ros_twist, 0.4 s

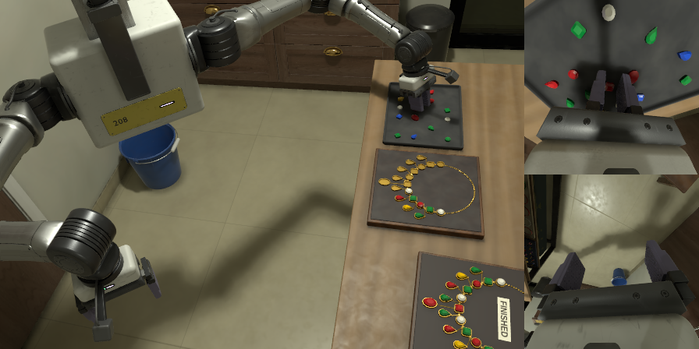R 603 -151 1054, 0 0 -100, 0 -100 0, 94. L 247 729 833, 25 9 -96, 31 -95 0, 20. Camera 1068 -1 1742, -65 18 -74, 40 91 -13

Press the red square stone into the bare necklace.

right_twist: {linear: {x: 0.000, y: 0.000, z: 0.000}, angular: {x: 0.00, y: 0.00, z: 0.00}}
right_gripper: {position: 0.094}
left_twist: {linear: {x: 0.000, y: 0.000, z: -0.018}, angular: {x: 0.00, y: 0.00, z: 0.00}}
left_gripper: {position: 0.020}
